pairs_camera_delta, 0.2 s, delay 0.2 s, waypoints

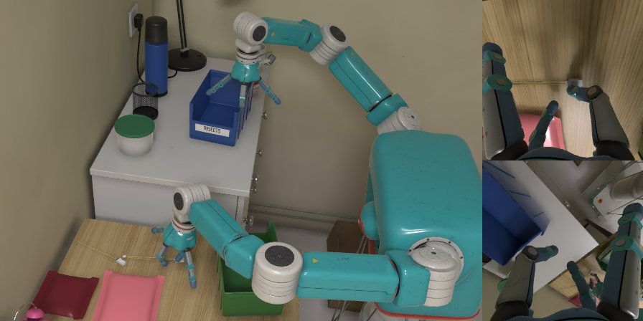R 5 -165 1531, -9 80 59, -11 58 -80, 24, tips 0 -18 123, 96 0 109, 0 19 123, -96 0 109. L -174 251 1395, -28 76 58, 77 -18 62, 23, tips 0 18 123, 96 0 108, 0 -19 123, -96 0 108. Camera 1068, 9 -80 -59

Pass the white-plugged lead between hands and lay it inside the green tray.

R: position x=+0 y=+0 z=+0 grip=-1 index index_x=+1 index_y=+0 index_z=-1 middle middle_x=+0 middle_y=+0 middle_z=+0 ring ring_x=-1 ring_y=+0 ring_z=-1 | L: position x=-13 y=-2 z=+3 rotation rx=-0.1 ry=-0.1 rz=+0.2 grip=+3 thumb thumb_x=+0 thumb_y=+2 thumb_z=+1 index index_x=+1 index_y=+0 index_z=+0 middle middle_x=+0 middle_y=+0 middle_z=+0 ring ring_x=-1 ring_y=+0 ring_z=+0
